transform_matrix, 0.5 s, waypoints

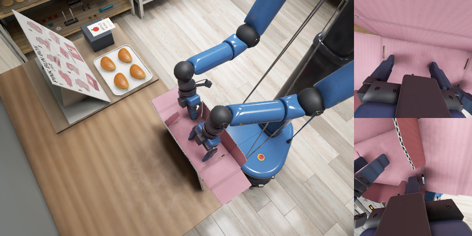R 530 -100 924, 1 42 -91, 0 -91 -42, 0. L 590 29 918, 27 -1 -96, -3 -100 0, 94. Base. Camera 868 263 1866, -26 -37 -89, -84 54 2
right matrix: 1.000 0.001 0.006 0.530 -0.001 -0.909 0.417 -0.100 0.006 -0.417 -0.909 0.924; gripper: 0.000
left matrix: 0.962 -0.027 0.273 0.590 -0.026 -1.000 -0.007 0.029 0.273 -0.001 -0.962 0.918; gripper: 0.094
base: 0.000 0.000 0.000

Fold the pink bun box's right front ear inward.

right matrix: 1.000 0.002 0.030 0.534 -0.010 -0.912 0.411 -0.117 0.029 -0.411 -0.911 0.924
left matrix: 0.951 -0.003 0.310 0.582 -0.005 -1.000 0.004 0.030 0.310 -0.006 -0.951 0.954
